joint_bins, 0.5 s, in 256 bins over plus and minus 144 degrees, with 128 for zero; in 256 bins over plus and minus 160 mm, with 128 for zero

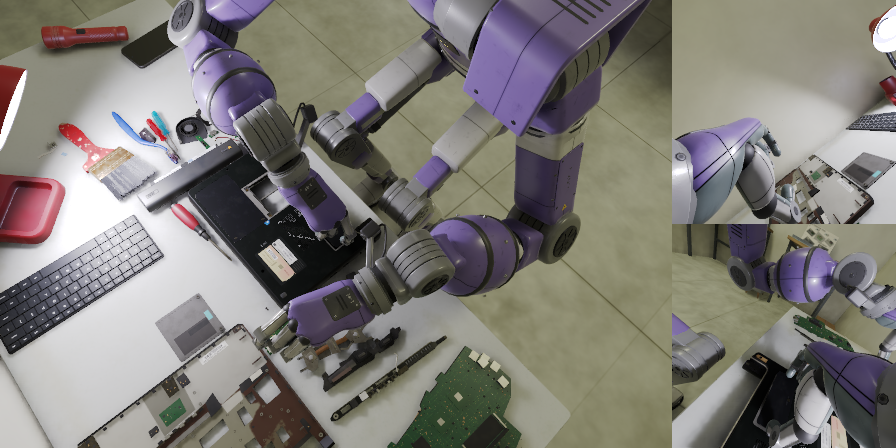R joints 89 25 -71 118 65 -69 -11, 375 78 42, -12 0 -99, -5 100 1, 44, tips 15 8 119, 15 89 119, 7 44 64, -10 42 57. L joints 36 26 1 131 21 -44 8, 577 203 127, 60 -13 -79, -77 16 -61, 28, tips 16 -17 107, 16 -76 107, 7 -43 74, -10 -40 66. Torso joints 101. Base. Camera 655 340 788, -35 -30 -89, -76 65 8

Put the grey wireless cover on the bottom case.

127 128 128 128 127 128 128 76 128 128 128 128 128 128 128 128 128 128 128 128 128 128 128 128 128 128 128 74 128 128 128 128 128 128 128 128 128 128 128 128 128 128 128 128
